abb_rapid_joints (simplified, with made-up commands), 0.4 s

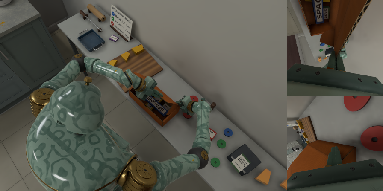R joints 57 30 -66 59 124 -66 34, 563 -126 68, 10 71 -70, -10 -69 -72, 0. L joints 70 27 -76 116 68 -67 -4, 451 -61 258, 38 -66 -65, 79 -13 60, 2. Torso joints 396. Base. Camera -5 -308 1227, 37 29 -88, 60 -80 -1
T_ROB_R: MoveAbsJ [57.0,29.7,-65.6,59.4,123.7,-66.4,33.7], v10, fine, tool0;
T_ROB_R: g_MoveTo 0.0;
T_ROB_L: MoveAbsJ [70.4,26.7,-75.7,116.1,67.5,-66.8,-4.1], v10, fine, tool0;
T_ROB_L: g_MoveTo 2.1;
Set_torso [395.6];
Set_base [0.0,0.0,0.0];

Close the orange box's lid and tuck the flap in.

T_ROB_R: MoveAbsJ [57.0,29.7,-65.7,59.5,123.6,-66.4,33.7], v10, fine, tool0;
T_ROB_R: g_MoveTo 0.1;
T_ROB_L: MoveAbsJ [67.8,27.3,-75.9,118.5,60.3,-66.3,-3.3], v30, fine, tool0;
T_ROB_L: g_MoveTo 0.0;
Set_base [0.0,0.1,0.0];
